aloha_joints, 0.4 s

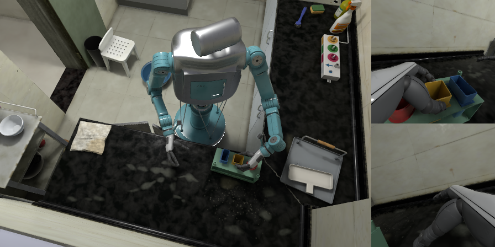R joints -6 16 -7 124 8 -31 68, 492 -174 135, 58 66 -47, 81 -55 23, 96, tips 15 -12 123, 21 106 124, 4 106 125. L joints 37 25 -15 86 76 -72 8, 540 134 141, -26 -68 -68, -93 37 -1, 46, tips 15 -13 125, 21 -75 126, 4 -75 125. Torso joints 287. Base. Camera 884 -172 1449, -41 2 -91, 8 100 -1
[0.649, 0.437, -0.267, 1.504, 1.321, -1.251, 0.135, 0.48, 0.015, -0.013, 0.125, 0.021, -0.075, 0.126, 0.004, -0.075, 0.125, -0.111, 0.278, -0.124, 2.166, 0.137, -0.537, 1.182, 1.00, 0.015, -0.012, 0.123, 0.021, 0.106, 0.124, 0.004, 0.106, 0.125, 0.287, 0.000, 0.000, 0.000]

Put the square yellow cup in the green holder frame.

[0.663, 0.447, -0.264, 1.536, 1.322, -1.270, 0.174, 0.55, 0.015, -0.011, 0.124, 0.021, -0.079, 0.126, 0.004, -0.078, 0.126, -0.111, 0.278, -0.123, 2.167, 0.137, -0.537, 1.182, 1.00, 0.015, -0.012, 0.123, 0.021, 0.106, 0.124, 0.004, 0.106, 0.125, 0.287, 0.000, 0.000, 0.000]
